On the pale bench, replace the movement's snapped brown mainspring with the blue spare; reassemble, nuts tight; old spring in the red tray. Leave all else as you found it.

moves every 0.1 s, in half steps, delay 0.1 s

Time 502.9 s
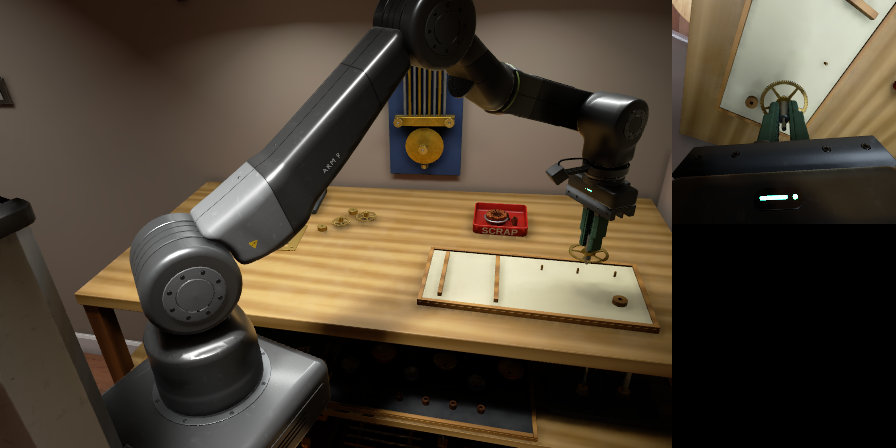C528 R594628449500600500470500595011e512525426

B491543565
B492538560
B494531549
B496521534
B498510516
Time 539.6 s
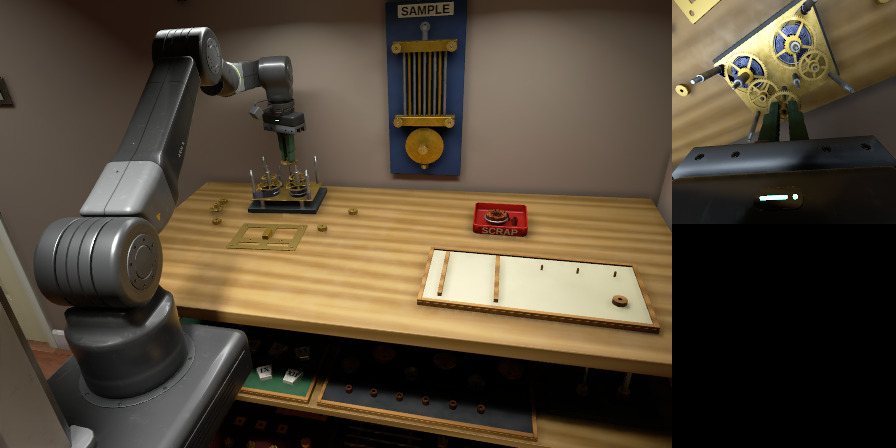C528 R456624567500600500420500560010e428539482

hold
R500502497
R500508497
R499510499
R499508499
R500508497
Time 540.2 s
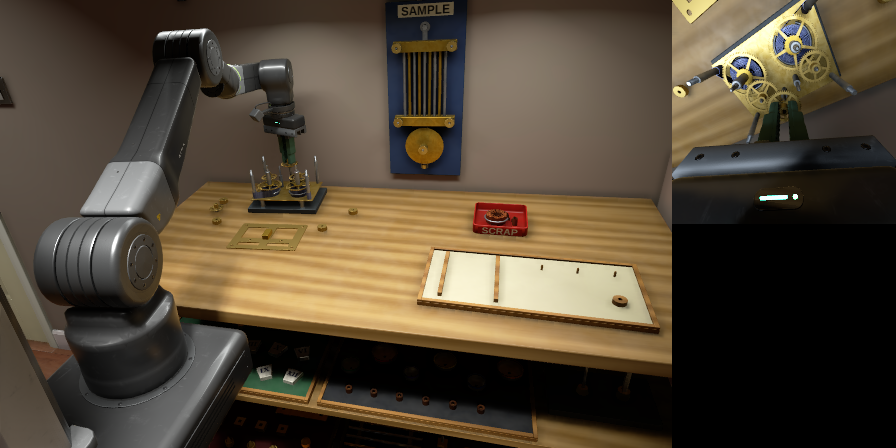C528 R456626567500600500420500560010e428540483

R500510497
R500510497
R500508497
R500508497
R500508497
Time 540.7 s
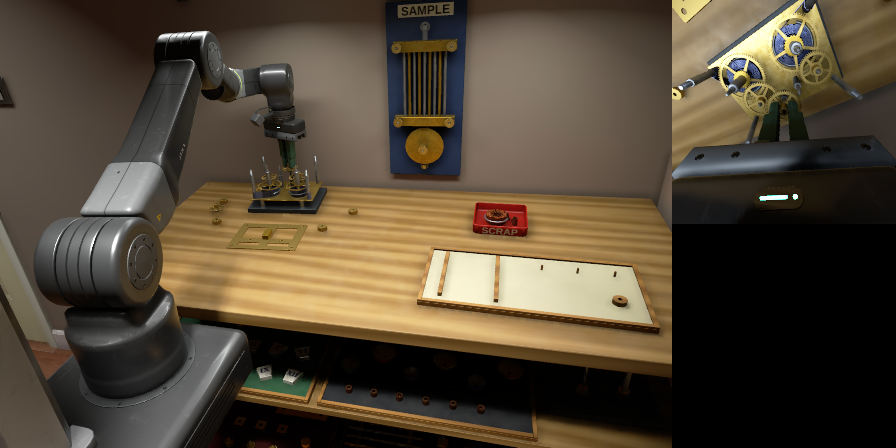C528 R456629567500600500420500560010e428541483

R500508497
R500508497
R500510497
R500510497
R500510497
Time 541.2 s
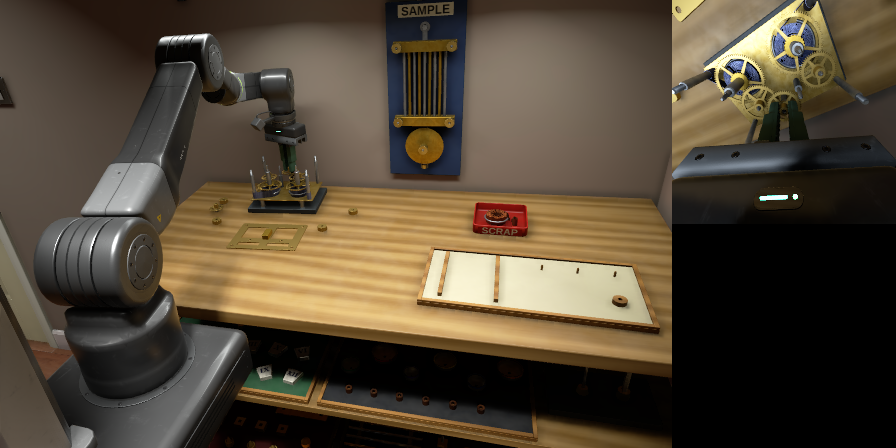C528 R456632567500600500420500560010e428542484

R500508497
hold
hold
R500498497
hold
hold
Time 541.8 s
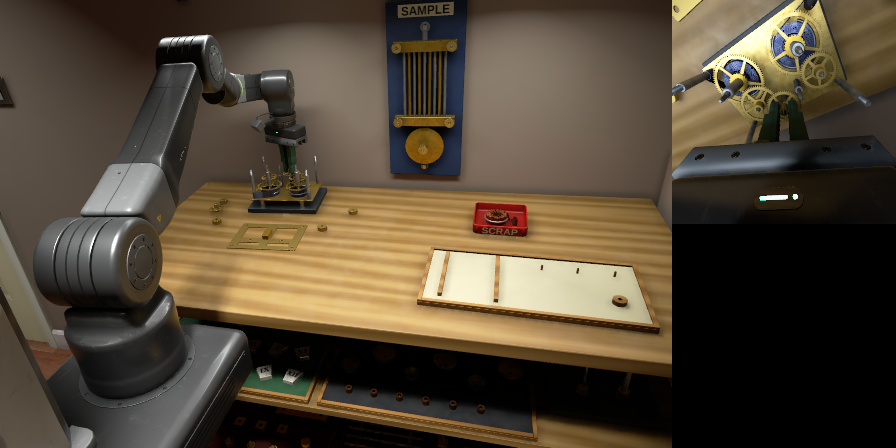C528 R456632567500600500420500560010e428542484

hold
R500498497500500500510
hold
hold
hold
R500498500
